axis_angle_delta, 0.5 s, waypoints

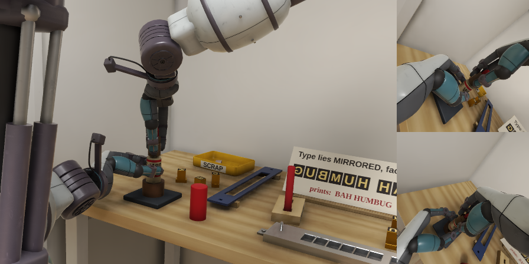R 517 176 132, 0 -1 -100, 92 40 0, 19, tips 21 39 152, 34 79 154, 8 78 153. L 510 183 76, 83 -53 -17, -53 -85 1, 27, tips 22 -33 153, 30 -80 155, 5 -81 154. Base. Camera -330 -309 366, 90 40 -20, 41 -91 5

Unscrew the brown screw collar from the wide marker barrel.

right position: -0.1 0.1 0.1; rotation: 0.01 0.01 1.00 52.7; gripper: 0.4; thumb: 0.2 1.9 -0.6; index: -0.2 -1.0 -0.3; middle: 0.0 -0.7 -0.3
left position: 0.0 -0.1 0.0; rotation: -0.35 -0.81 -0.46 0.2; gripper: 1.2; thumb: 0.2 -3.0 -1.0; index: 0.0 2.2 -0.8; middle: 0.1 1.0 -0.4
base: 0.0 0.0 0.0
